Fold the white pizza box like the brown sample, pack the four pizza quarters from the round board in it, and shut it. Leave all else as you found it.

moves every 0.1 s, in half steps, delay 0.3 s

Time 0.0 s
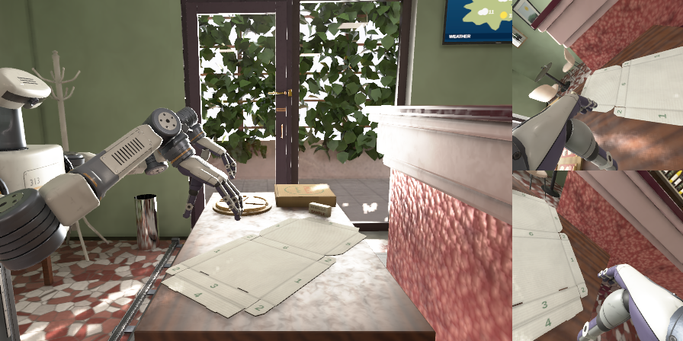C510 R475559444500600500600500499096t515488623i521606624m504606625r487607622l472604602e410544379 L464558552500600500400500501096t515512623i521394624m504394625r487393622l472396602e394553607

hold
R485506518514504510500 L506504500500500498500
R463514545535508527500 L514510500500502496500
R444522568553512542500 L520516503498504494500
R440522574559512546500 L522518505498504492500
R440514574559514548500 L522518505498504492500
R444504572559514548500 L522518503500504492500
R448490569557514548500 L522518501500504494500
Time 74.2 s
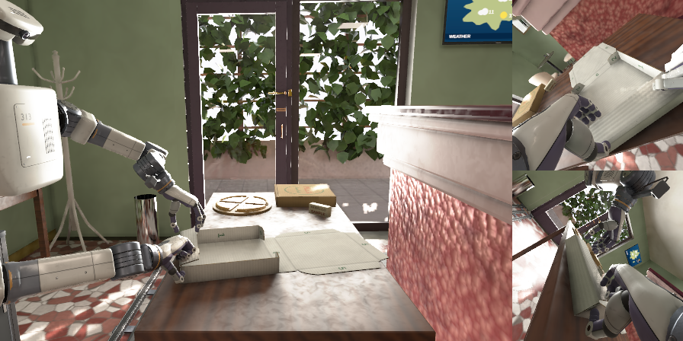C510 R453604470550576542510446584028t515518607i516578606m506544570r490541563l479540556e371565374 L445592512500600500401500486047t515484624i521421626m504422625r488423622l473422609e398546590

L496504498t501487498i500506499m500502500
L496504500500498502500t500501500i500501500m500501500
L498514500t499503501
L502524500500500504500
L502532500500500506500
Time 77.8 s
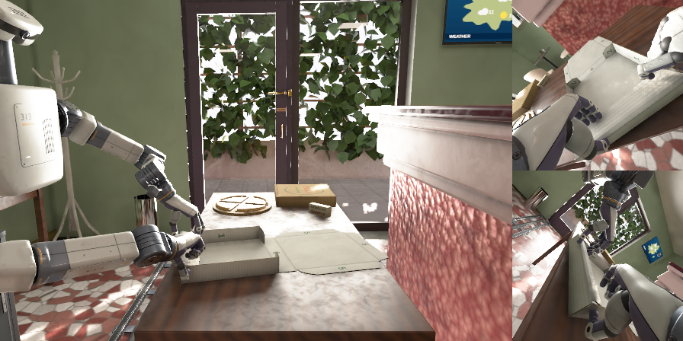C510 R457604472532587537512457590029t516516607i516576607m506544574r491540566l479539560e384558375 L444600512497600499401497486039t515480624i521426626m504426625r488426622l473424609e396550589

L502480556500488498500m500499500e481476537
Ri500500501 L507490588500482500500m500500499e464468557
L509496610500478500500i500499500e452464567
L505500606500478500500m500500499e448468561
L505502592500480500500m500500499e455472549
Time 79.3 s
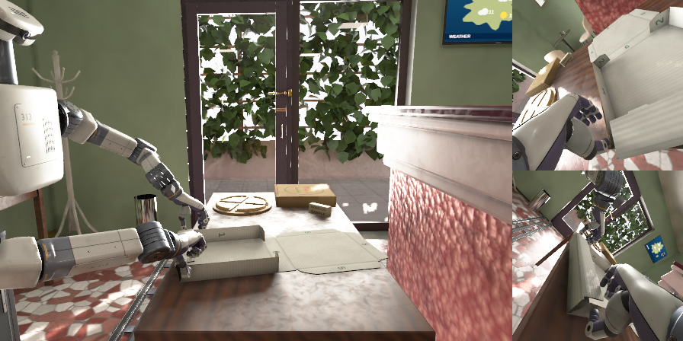C510 R457604473531588537512458590028t516517606i516577608m506544574r491540566l479539560e386557376 L445604540499600500407499464038t515480624i521427626m504427625r488426622l473424609e383544604

R500502502496500504500 L502500494t502500500
R500506504486500512500 Lt503500500
R502508504475498519500 Lt504500500
R502510504471496523500e554460518
R502512504469496525500
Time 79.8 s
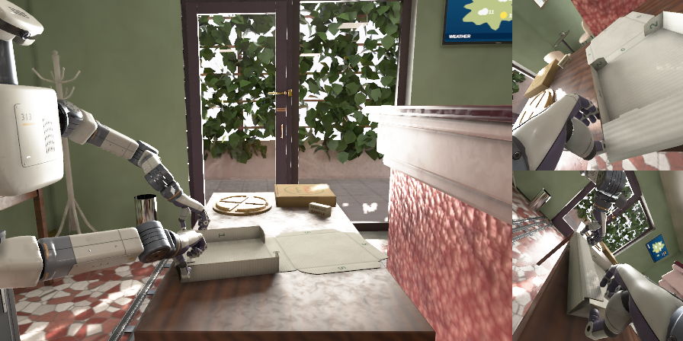C510 R457604473530589535513460591028t516517607i516576607m506544574r491540566l479539560e386556376 L446604536499600500407499464038t513480624i521427626m504427625r488426622l473424609e386546601

R500512502469496523500 Lt505500500
R500514502467494523500i500501501
R498514502467492523500
R498514502471492521500 Lt505499500
R496512500482496513500
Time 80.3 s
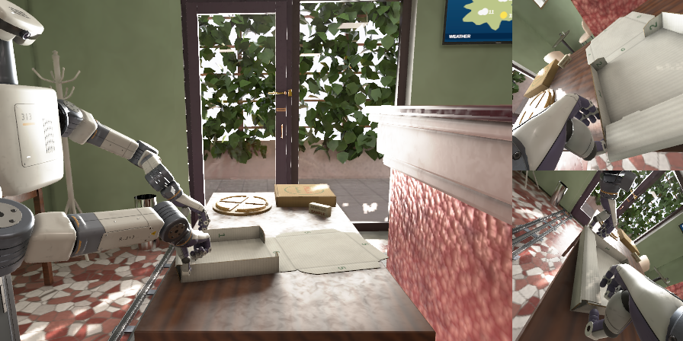C510 R457606473511599513515486598028t516517607i516576607m506544574r491540566l479539560e398548380 L446604536499600500407499464038t514480624i521427626m504427625r488426622l473424609e386546601

Ri499502503
R494512498i499503503
Ri499503503
Ri499503503
Lt504499501
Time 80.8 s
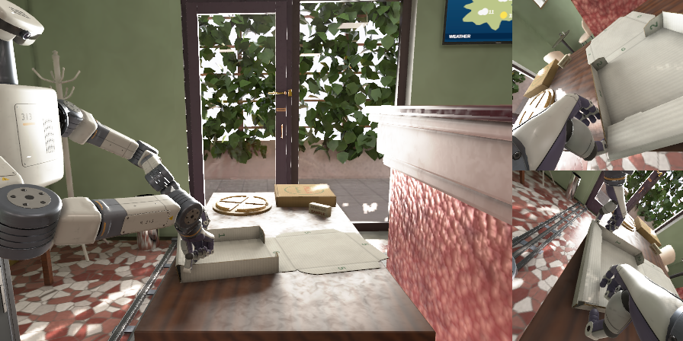C510 R456606472500600498513502599028t516517607i516575606m506544574r491540566l479539560e405544387 L446604536499600500407499464038t515480624i521427626m504427625r488426622l473424609e385546601

Ri499504503
Ri499504504 L500488508t504498501
L499472522500500500500
R496512500i499504504 L499454518500502500500t504499500e495470520
L498446500500502498500t499500499e508474508
Ri499505503 L491458460502510494500t497501499
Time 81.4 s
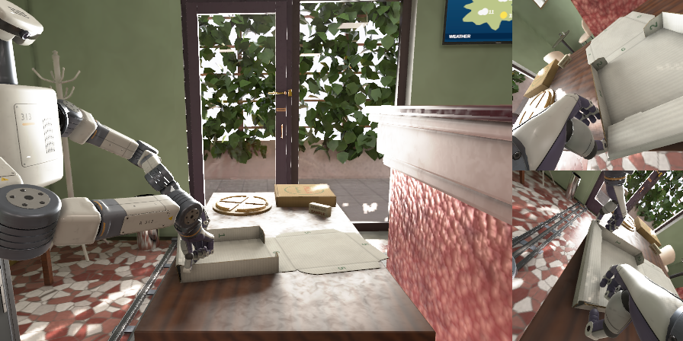C510 R456606472500600498513502599028t516517607i516576607m506544574r491540566l479539560e405544387 L446603537499600500407499464038t516480625i521427626m504427625r488426622l473424609e385546602

L484478424502518490500
L477494397504524486500t498501500
L473500393504526486500e540538441
L477508409502522486500e534530447
L486516438502516488500e519524463
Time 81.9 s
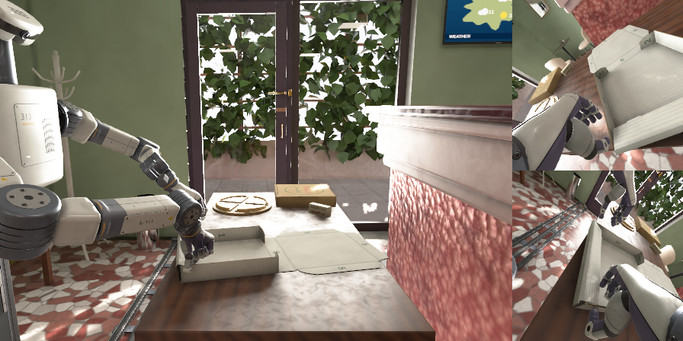C510 R456606472500600498513502599028t516517607i516576608m506544574r491540566l479539560e405544387 L444593532503600501405503471037t516479624i521427626m504427625r488426622l473424609e388543602

Ri499505502 L493530468502508492500
L496544488500504494500
R498504504 L504540500500500498500
R502500504i500501500 L512524502498500506500
R506498504 L518510503498500510500
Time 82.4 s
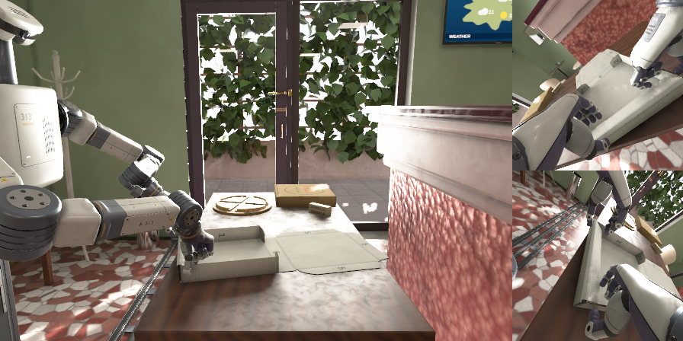C510 R456607472499600497513503599029t516517607i516578609m506544574r491540566l479539560e405544387 L440596512514599503402514486038t516480624i521427626m504427625r488426622l473424609e394551590

R508496502i500500499 L520506505498500512500
R508498502i500499500 L516510504497500520500
Ri500499500 L512514502497500528500
Ri500498500 L506512500497500524500
Ri500498499 L502510500
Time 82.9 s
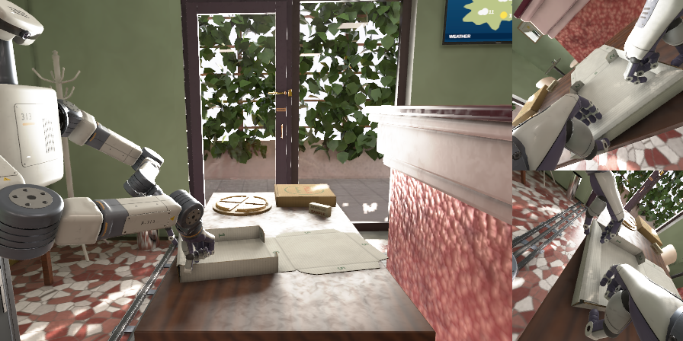C510 R457607472499600497512503599030t516517607i516579609m506544574r491540566l479539560e406544388 L442602512511599502402511486038t515480624i521427626m504427625r488426622l473424609e393552590

hold
Lt499499500
Li500499500
R500500500 Lm500500501
hold
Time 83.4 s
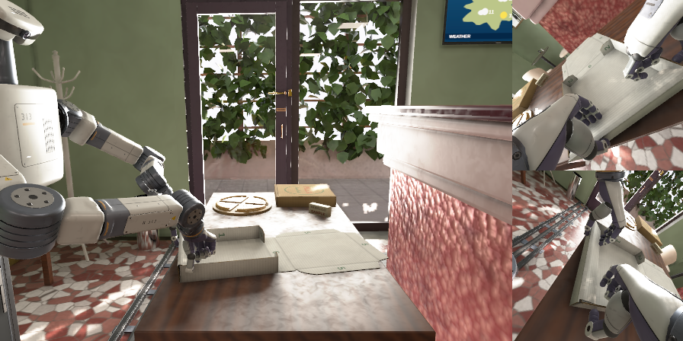C510 R458607473499600497512503599029t516517607i516577608m506544574r491540566l479539560e406544388 L444604513496600500401496486038t515480625i521427626m504427625r488426622l473424609e395551589

R498498500
R496496502 Lm500499501
hold
Lt500498500
hold
Lt500498499
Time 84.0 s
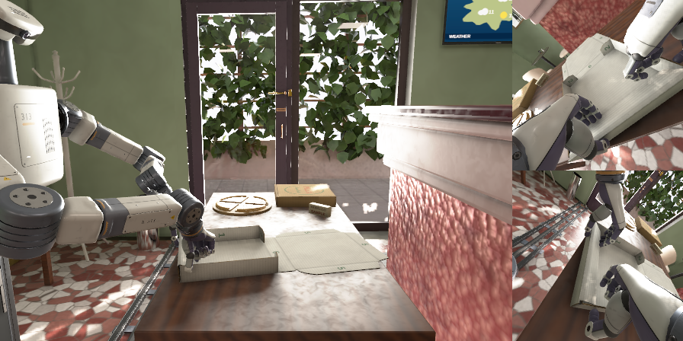C510 R457606473499600497512503599029t516517607i516577608m506544574r491540566l479539560e406544388 L444604513496600500401496486038t515480625i521426626m504427625r488426622l473424609e395551589

Lt500499499
R500484502 L496504502500500504500t500499500i500506500r500505500l500504500
R498454504 L492508502500500506500t500501500m500501500
R496444512504508498500 L490510502498500508500i500503500m500501500r500505500l500504500
R491462524512522496500 L490514502498500510500t501493499i500504499m500503499r500503500l500504500
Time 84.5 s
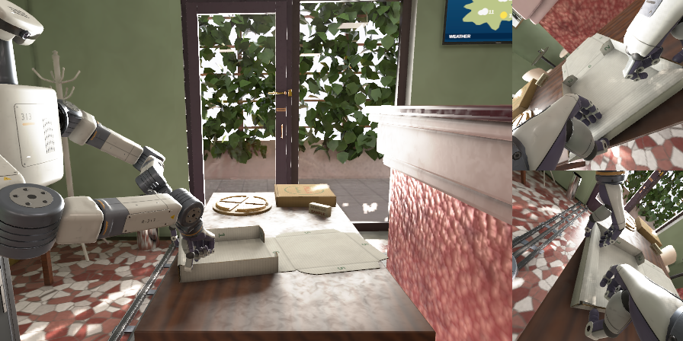C510 R457606473499600497512503599029t516517607i516577608m506544574r491540566l479539560e406544388 L444604513496600500401496486038t515480624i521426626m504427625r488426622l473424609e395551589

R487490534516532494500 L494514502500500510500m500502499e504496500
R485502538518536495500 L496516500500500510500
R485504542518538493500 L498516500500500510500
R483504544520538493500 L500518502500500510500
R487502536516530494500e482528501 L500514502500500508500
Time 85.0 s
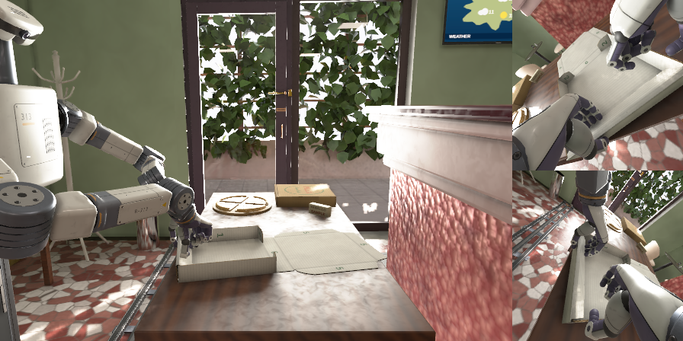C510 R455598478502600504527495596029t516517607i516577608m506544574r491540566l479539560e405542385 L442605513490599498401490487032t515477624i521430625m504429625r488433622l472431609e395551590

Lt500495499i500503499m500502500r500502500l500502500
Li500502500
hold
R500502500
Lt500494499i500502500
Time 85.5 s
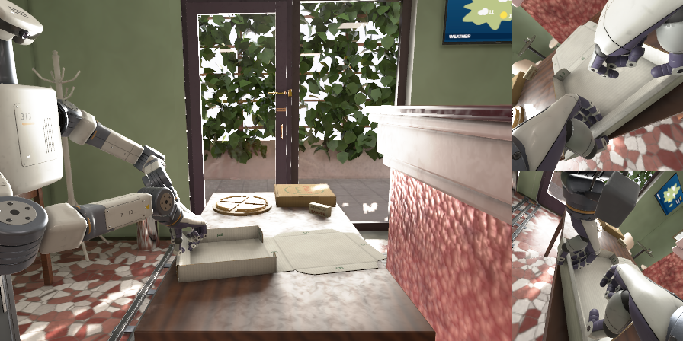C510 R452598486509598515548483586029t516517607i516577608m506544574r491540566l479539560e401548384 L442607513484599498402484487029t516475624i521432625m504430625r488434622l472432609e396550589

Lt500492499i500504500m500502500r500501500l500501500
Lt500491498i500505499
L498508502t500489498i500506499m500503500r500501500l500501500
L496508502t500488497m500503499r500501500l500502500
Lt500487497i499507499m500503499
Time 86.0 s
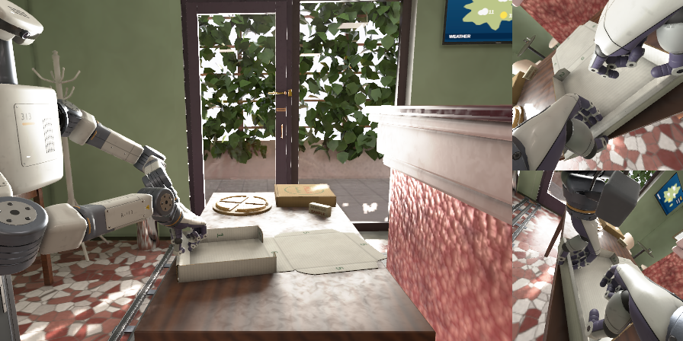C510 R452598486509598515548483586029t516517607i516577608m506544574r491540566l479539560e401549384 L442607513484599498402484487028t515475624i521432625m504431625r488435622l472433609e396550589

L496506502t500486497i499508498m500503499r500502500
L496506500t501486497i499509498m500503499
L496506502t501485496i500510497m500504499l500501500
L496506502t501485496i500511497m500504499r500503499
L496506502t501484496i500512497m500504499r500504499l500502500
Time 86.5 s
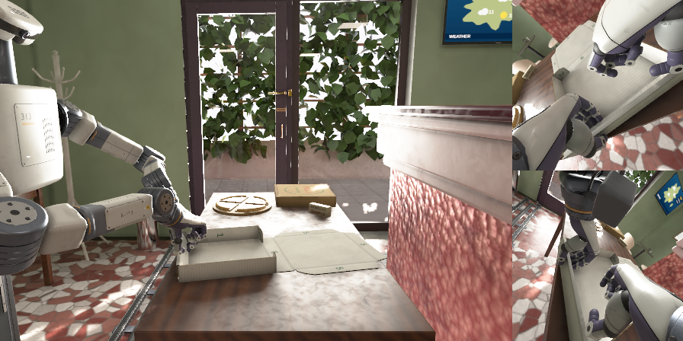C510 R452598486509599515548483586029t516517607i516577608m506544574r491540566l479539560e401549384 L441608513484599498402484487022t515471623i521434625m504433624r488437622l472435609e395551589

L496506500t501484495m500504499
L496506500t501483495i499513497m500505499
Lt501481494i499514496m500506499r500504499l500501500
Lt502480493i499515495l500501500
Lt502478492i499516495m501507498l500502500
hold
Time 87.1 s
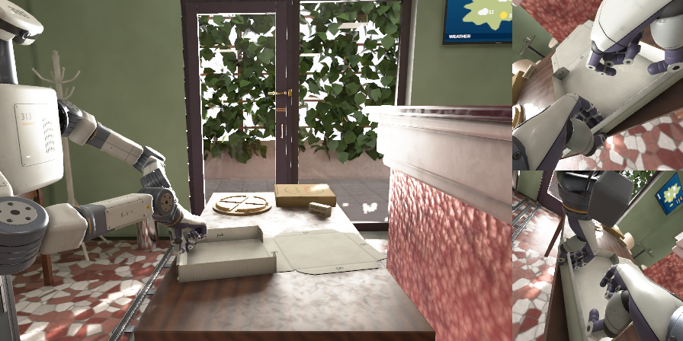C510 R452598486509599515548483586029t516517607i516577608m506544574r491540566l479539560e401549384 L441608513484599498402484487018t515468623i521436625m504435625r487439622l472437609e395551589

Lt502476491i499516494m500508497r501504499
L494508502500500498500t502475490i499517494m500508497
L490506502502500486500
L488504502505500476500
L486502502505500472500
L490502502503500476500t503477491i500518494r500506498
L492502502502500486500
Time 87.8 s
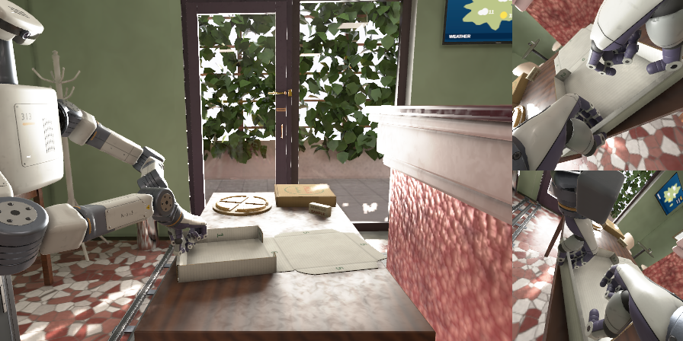C510 R452598486509599515548483586029t516517607i516577608m506544574r491540566l479539560e401549384 L440608513490600499401490487016t515467623i520436625m504436625r488439622l472439609e394551589

hold
L498502500500500498500
hold
hold
Lt502481494i500515495m500506498
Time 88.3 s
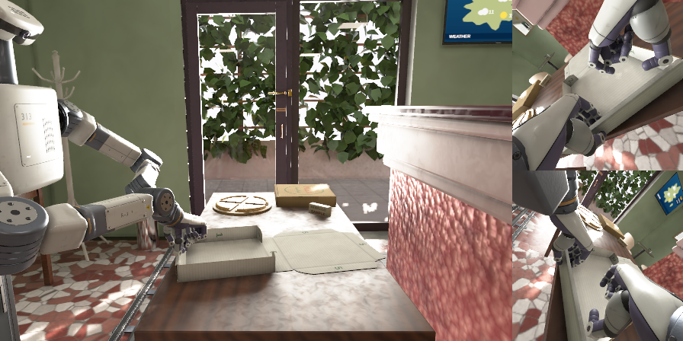C510 R452598486509599515548483586029t516517607i516577608m506544574r491540566l479539560e401549384 L439608513504600501401504487014t515466622i521437626m504437624r487439622l472439609e392554590

Lt501492498i500506498m500502499r500502499
Lt500501500i500499500m500499500r500499500l500499500
L500504500t500503500i499497500m500497500r500497500l500497500
Lm500497500r500497500l500497500
Li500499500
Ll500499500
L498506502500500504500
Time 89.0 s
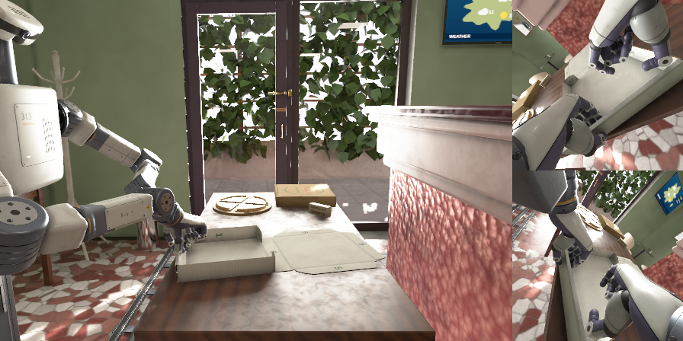C510 R452598486509599515548483586029t516517607i516577608m506544574r491540566l479539560e401549384 L439608513504600500401504487019t515469623i521434626m504435625r487437622l472438609e392554590

L500508502500500510500
L502510502498500514500
L502510502498500514500i500502499
L500510502498500514500t500499499m500501500
L500510502500500514500e510492500
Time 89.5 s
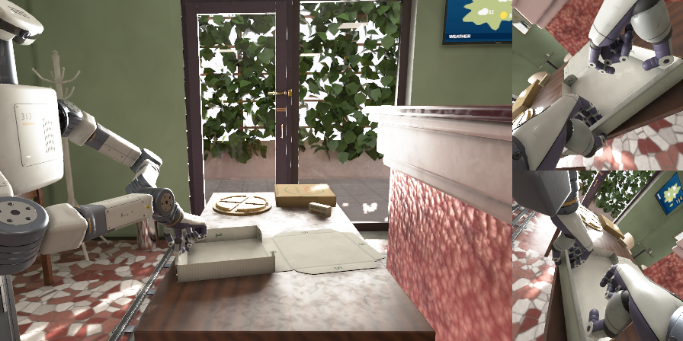C510 R452598486509599515548483586029t516517607i516577608m506544574r491540566l479539560e401549384 L439608513502600500401502487023t515470623i521432626m504433625r487435622l472436609e392554590

L500508502500500510500
L500506502500500506500t500502501m500499500r501502499
Lt500498500i500503499m501500500
Lt501493500i500505499m500501500
Lt501492499i500504499m500502500r500499500
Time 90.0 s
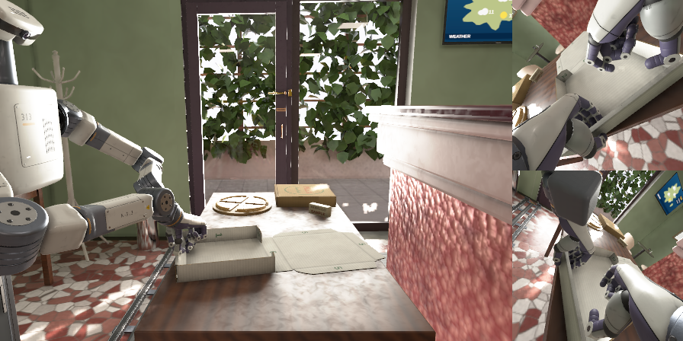C510 R452598486509599515548483586029t516517607i516577608m506544574r491540566l479539560e401549384 L440609513492600499401492487022t515471622i521433625m504433625r487435622l472436609e394552590

Lt501487497i500506499m500503499r500501500
Lt502479493i499511497m500505498r500502500
L498504500t502475491i499514496m500506498r500503499
Lt502475491i499515496m500508498r500504499l500501500
Li500516496
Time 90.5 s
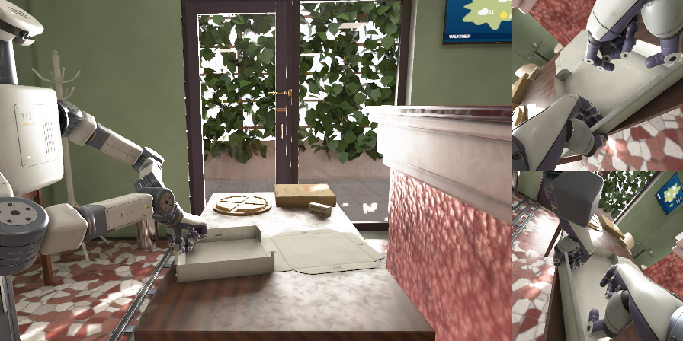C510 R452598486509599515548483586029t516517607i516577608m506544574r491540566l479539560e401549384 L439610513491600499401490487021t515470623i521434625m504434625r488436621l472436609e394552590

Lt503476490
L496504500500500500500t503475490m501508497
L494504500500500496500i499515495
L492502500500500492500
L492502500502500492500
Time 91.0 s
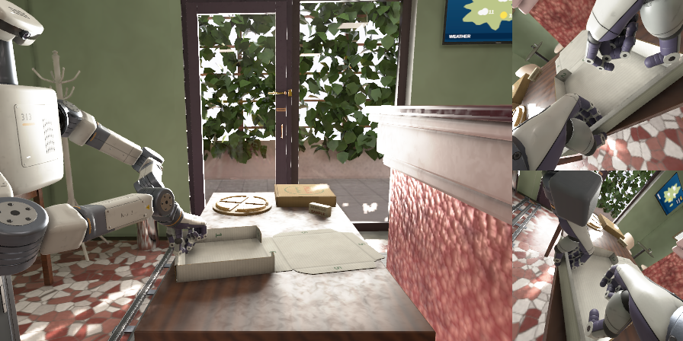C510 R452598486509599515548483586029t516517607i516577608m506544574r491540566l479539560e401549384 L439610513491600499401491487018t515468623i522435625m504435625r487437621l472437609e393552590

L494502500502500492500
hold
hold
hold
L498500500502498486500
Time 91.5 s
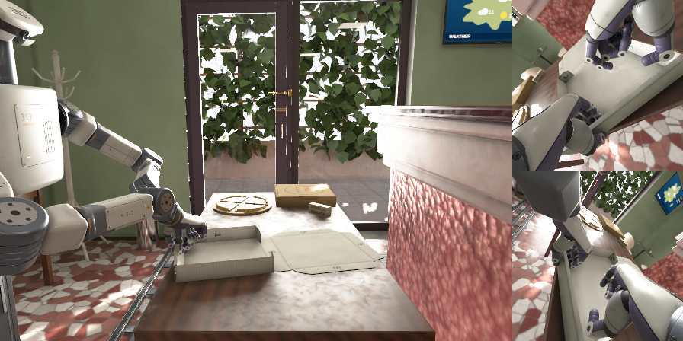C510 R452598486509599515548483586029t516517607i516577608m506544574r491540566l479539560e401549384 L438610513497600500401497487017t516467623i521435625m504435625r487437621l472437609e392553591

L494498500505498472500
L492496500507500462500
L492494498507500464500t502478491i499516494r501505498
L496496498505500476500
L498498498
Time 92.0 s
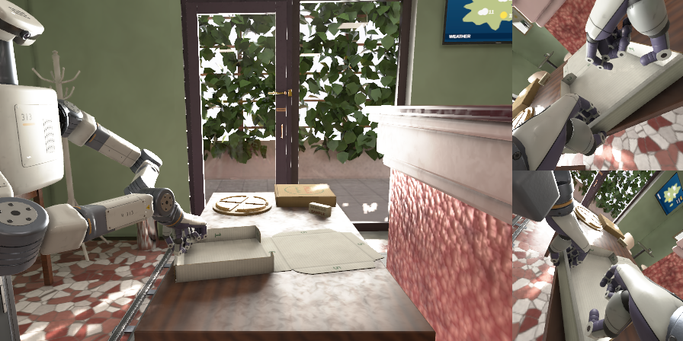C510 R452598486509599515548483586029t516517607i516577608m506544574r491540566l479539560e401549384 L438609513506600501401506486016t516466623i521435625m504435625r487437622l472437609e391555590

hold
hold
hold
hold
hold
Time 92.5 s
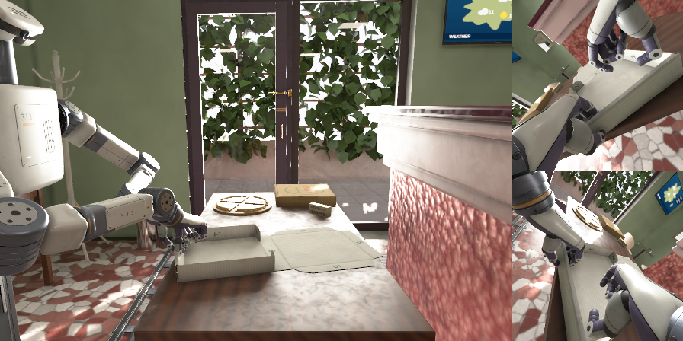C510 R452598486509599515548483586029t516517607i516577608m506544574r491540566l479539560e401549384 L438609513522597505403523487014t516465622i521435625m504436625r488437621l472437609e389557590

L500498500
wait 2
L500498500500500498500
Lt501480492
hold
R508502514498494500500 L500500500500500502500t500490497i500508498m500504499r500502499
R523508539492480502500 L500500500498500506500t501500500i500500501m500500501r500500501e506492500
R534510561486470504500 L502500502498498510500t500501500i500499500m500499500r500499500l500499500
R540512569484466504500 L504502502498498512500r500499500
R538512571484466504500 L504502502498500512500m500500499
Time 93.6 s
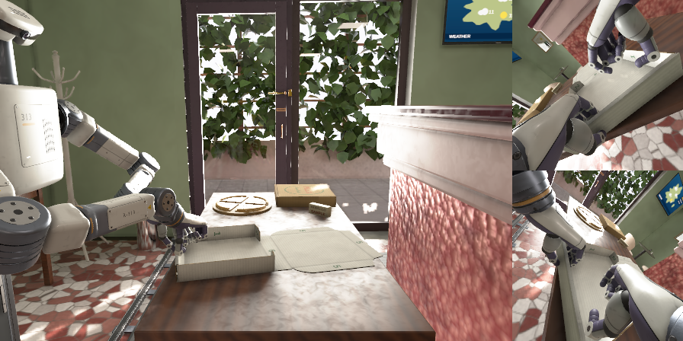C510 R453598487508599515547483587029t516517607i516577608m506544574r491540566l479539560e401549385 L437608513522597504403522487014t516465622i521435625m504436625r488437621l472437609e389557590

R538512569484464504500 L502500500498500512500l500499500
R538510569486464504500 L500500500498500512500t500495499
R538510567486466504500 L502502500498498512500t500495498
R534518561486470502500 L502504500498498512500t500494498
R527528549488476502500 L502502500498500512500t500494498i500502499
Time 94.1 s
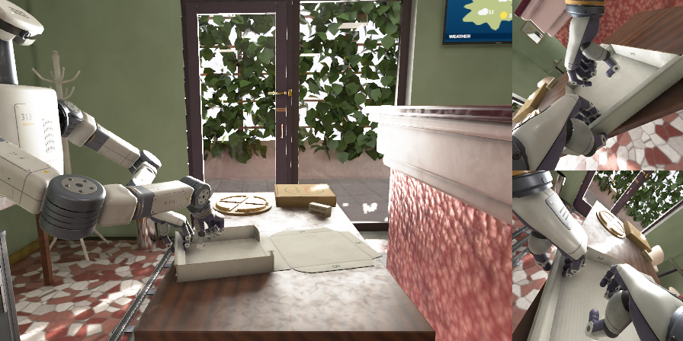C510 R462602504502600502518498598029t516517607i516577608m506544574r491540566l479539560e415544408 L438608513512599503402512486022t516470623i521432626m504433625r488436622l472436609e390555590

R515544530492484502500e498490586 L502502500498500512500t499501500m499500500
R508556512e492500554 L504502500498500512500t500498500i500504499m500501500r500501500l501501500
R506556500500498498500 L504504500498498512500t500494499i500505499
R502542496 L502504498498498512500t500490498i500505499m500502499r500502499
R500530498 L502502500498500512500
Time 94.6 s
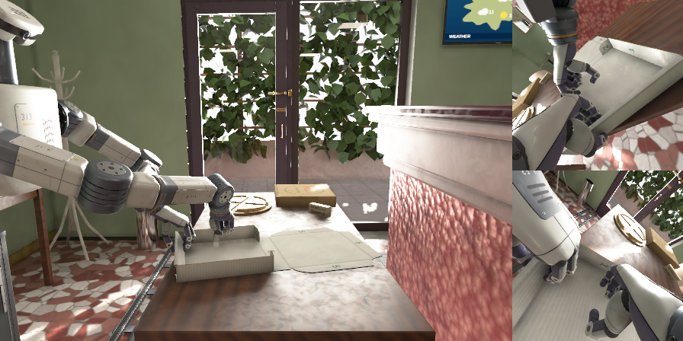C510 R468609516499600493497507600029t516517607i516577608m506544574r491540566l479539560e418541437 L438609513502600501401502485022t516470623i521433625m504433625r488436622l472435609e391554590

R500528498i500500501 L504502500498500512500t501493499r500501500
R500528496 L506502500498500510500t501496499i500503500m500501500
R498528494i499502503 Lt501497499i499502500
Ri499502504 L504504500t500498499i500501500m500500501
Ri499503504 Lt500499500
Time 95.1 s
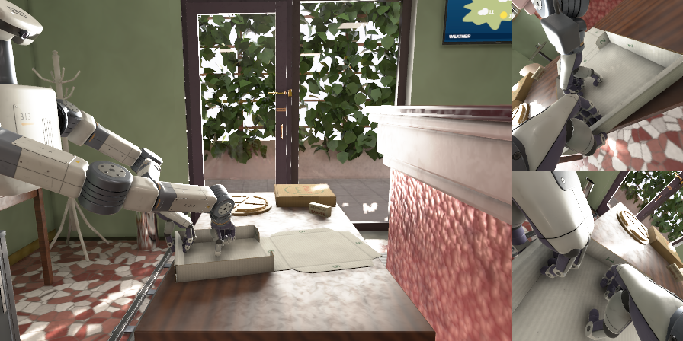C510 R469615517501600495496505600028t516517607i517575605m506544574r491540566l479539560e416543443 L438609513492600499402492484019t515468624i521435625m504435624r488437621l473436609e392553590

Ri499503505 Lt501500500i500499500m500499500
Ri499504505 Lt501498500i500501500
R500530494 Lt502489497i500506499m500502499r500501500
Ri499505506 L502504500t502479492i500512497m500506498r500502499
R500534494 L502506500502500500500t503474490i499514496m501507498r500504499
Rt500501500i498506506 L502506498t503476490i499515495
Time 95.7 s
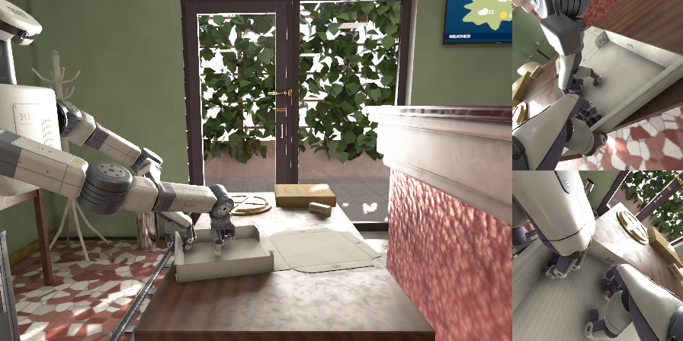C510 R469615517501600495496505600028t516517607i517575605m506544574r491540566l479539560e416543443 L438609513491600498402491485021t515470624i521434625m504434625r488437622l473436609e393553590

R500536492i498507506 L500504498t503475490i499516495m501508498l500502500
Ri498508507 L498504498r501504499
Ri498509507 L496504498m500509497r501505498
R502536492i498510507 L494506498
Ri497511507 L492506498498500502500
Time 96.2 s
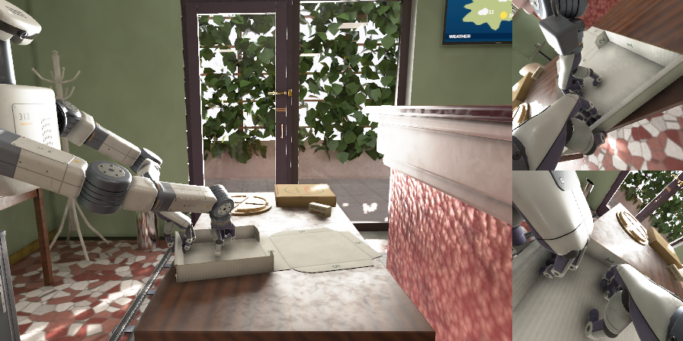C510 R469615517501600496496504600027t516517607i517574605m506544574r491540566l479539560e415543444 L437609513492600500402492484016t516466623i521435625m504435625r487437622l473437609e393553589

L488504496
R502536492i497512507 L488504496500500502500t503479491i500517494
R504536490t500499500 L486504496500500502500e502500498
Rt499499500 Lt503482492i499519494m500511496
Ri496513507
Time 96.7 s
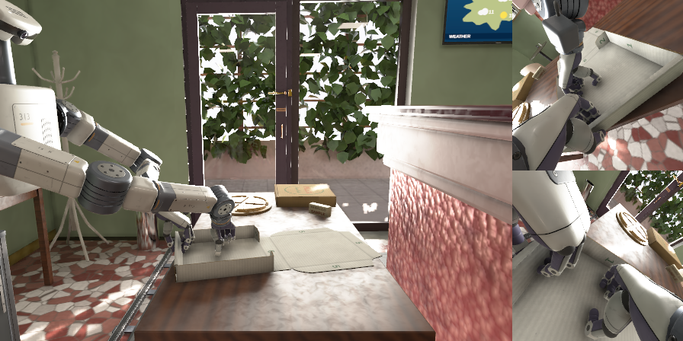C510 R469615517501600496496504600026t516518607i517573606m506544574r491540566l479539560e415543444 L437609513493600499401493484013t516462622i521434625m504434625r488436622l473438609e392554590

Ri496514507 Lt502482492i499518495m500509497r500504499
hold
hold
R504536492i496515506 L490506496i499519494r501506498
R506536492 L488506496
Ri495516506 L484506496t503484492l500502499
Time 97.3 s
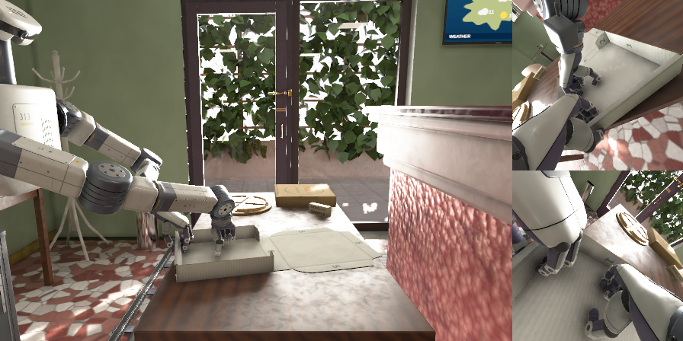C510 R469615517501600496495504600026t517517606i517573606m506544574r491540566l479539560e415543444 L436609512494600500401494484011t515459622i521433626m504433626r487435622l473438609e393554590

R508536492 L482506495t503484492r500505498
R508538492i495516506 L482506493
Rt497499500 L480506493l500501500
R506538490 Lr501505499
hold
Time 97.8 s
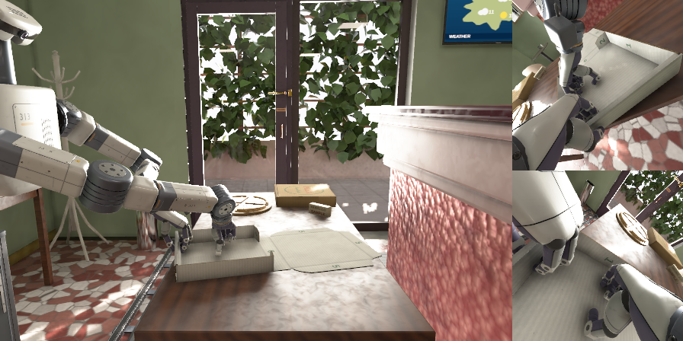C510 R470615518500600496495504600027t517517606i517575605m506544574r491540566l479539560e415543445 L435609512494600500401494484009t516457621i521432626m504433626r487434622l472438609e392554590

Ri496512506
Rt498499501i496510507 Ll500502500
hold
R502540486i496509507
R502546486i496508507 Lt502487494
R502548486 L488506496500500502500
Ri496508507 L486506496500500500500
Ri496507507 L484506494500500498500
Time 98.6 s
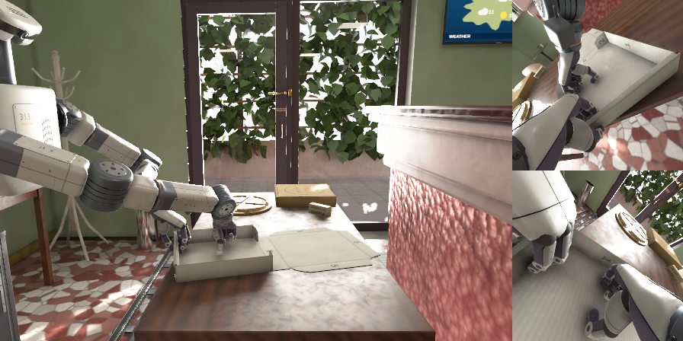C510 R470615518501600497495504600029t516517607i516578606m506544574r491540566l479539560e415543447 L434609512494600500401494484008t516456620i521432626m504433626r488434622l472438610e392554590

Rt498499500i497507507 L484506494500500496500
Ri497506507 L482506493500500496500
Rt498500500 L482506493500500496500t502491495
L480506493500500496500
Ri497506507 L478506493500500496500
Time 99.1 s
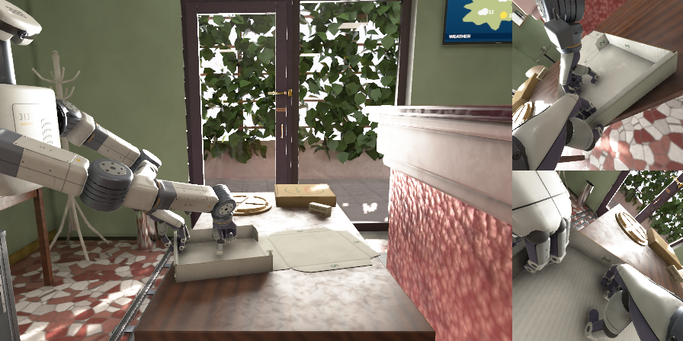C510 R470615519501600496495504600029t516516607i516578606m506544574r491540566l479539560e415543447 L433609512498600501401498484004t516453619i521433626m504433626r488434622l472436610e392555589

L478506493r500506498
Rt498501500
Ri497505507 L480506493
hold
Rt498502500
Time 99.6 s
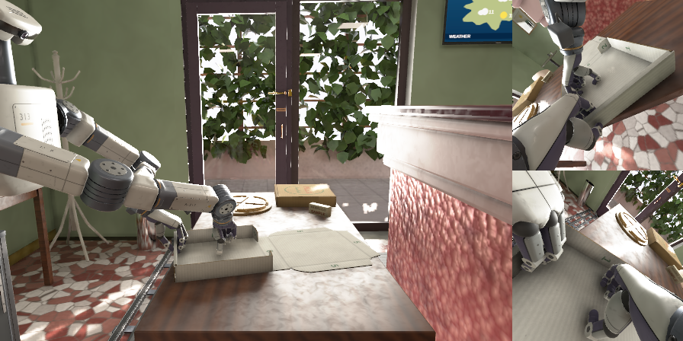C510 R470615519501600496495504600030t516516607i516577606m506544574r491540566l479539560e415543447 L432609512504600502401504484004t517451618i521431626m503432626r488432623l472434610e391556589

R503546482 L482506493t501494497r500506498
R501538482 L494504496498500512500
R497526482i497505508 L506500500495498518500
R494516484t499501500 L518498505495498522500
R490502484492500502500t501500500i497505507 L524498505495498520500t501490495i500517494m501509497l501503499
R484466484 L522498505498498514500t502485493i500516495r501502500
R479434481496500500500i498501502e524470427 Lt502482491i500513496m500505499r501502500l500502500
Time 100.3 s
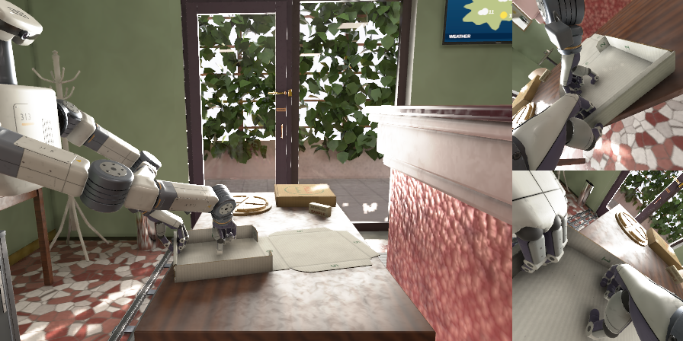C510 R470615519501600496496504600028t515518607i516576606m506544574r491540566l479539560e415543446 L433609512499600501401499484004t516452619i521433626m503433626r487434622l472436610e391555589

R475428467504512498500t501499500i500498498 Lt502481491m500504499l500501500
R464452445510526498500i501496495 Lr500503499
R452476429514536498500i501496495 Li499514496m500506498l500501500
R450484423518538497500 Lt502481491
R450490421518538497500
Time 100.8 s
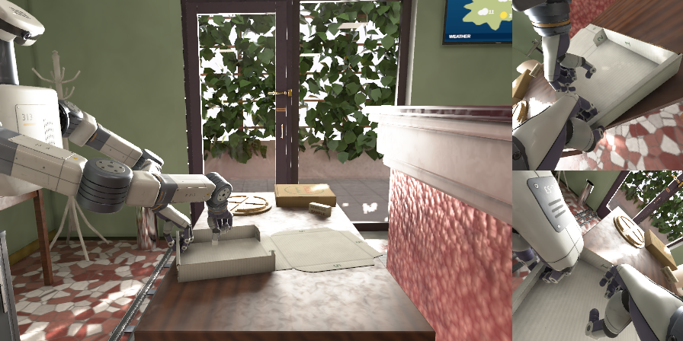C510 R466604514501600495498505600030t516517607i515581613m506544574r491540566l479539560e419539430 L436609512489599499402489483005t517456620i522436625m504437625r488438621l473440609e393554589

R450492421518538497500
R448488422518538499500 Lt502480490i499515495l500502500
R452490429518536499500e435516400
R469492453512524498500e456510439
Ll501503499e504494500
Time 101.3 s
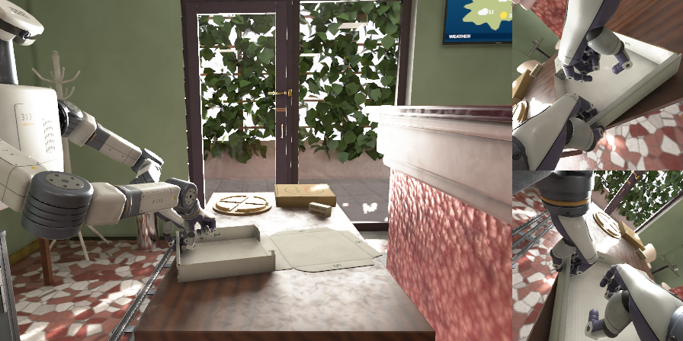C510 R455599496505600508529491595028t516517607i516577608m506544574r491540566l479539560e412540396 L436609512489599499402489484004t517456621i522436626m504437625r488438621l473440609e393554589

hold
hold
Lt502479489l501502500
hold
hold
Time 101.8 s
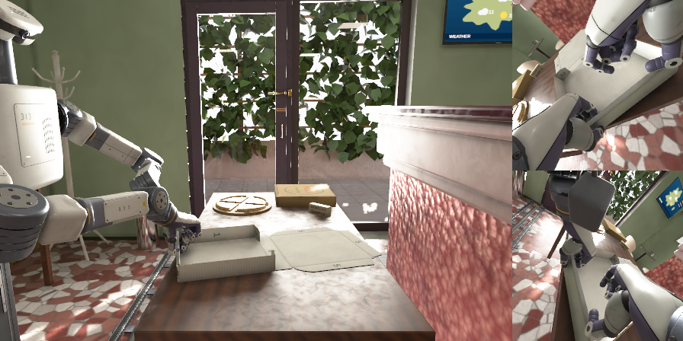C510 R448597486508598516545482587028t516517607i516577608m506544574r491540566l479539560e403542382 L436609512489599499402489484004t517456621i522437626m504437625r488438621l473441609e393553589

R500502500 L500504502
hold
hold
R504506500
R508510502 Lt502478488m501505499r500502500
R510514502
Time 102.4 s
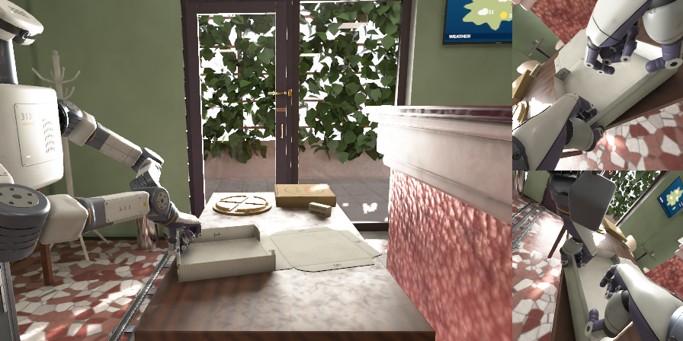C510 R448598486508598515545482588028t516517607i516577608m506544574r491540566l479539560e403542382 L436609512489599499402489484004t517456621i522437626m504437625r488438621l473441610e393553589

R510514502
R506516502 L500504500
R502516502
R500518500
R500522498
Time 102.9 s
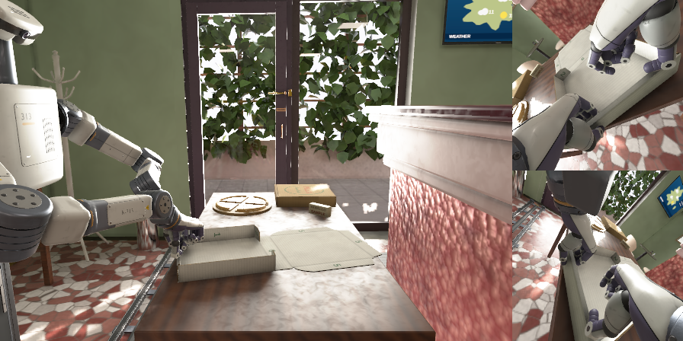C510 R450600487508598515545483588028t516517607i516577608m506544574r491540566l479539560e403543383 L436609512490599499402489484004t517456621i522437626m504437626r488438622l473441610e393553589

R500528500
R500534500 Lt502477487i499514495r500504499
R500540500
R500544500
R500546500
